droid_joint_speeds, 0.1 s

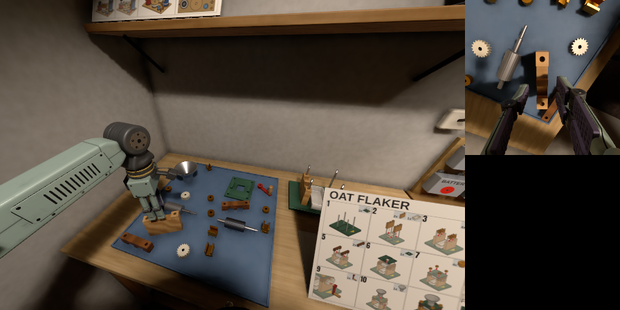R joints -97 105 74 116 69 97 56, 558 243 137, 0 0 -100, -98 -21 0, 42. Torso joints 600. Base. Camera 245 1 549, 83 1 -56, 1 -100 0

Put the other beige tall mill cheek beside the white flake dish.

[0.01, -0.04, 0.06, 0.02, 0.06, -0.04, 0.00, 0.65, 0.000, 0.000, 0.000, 0.00]
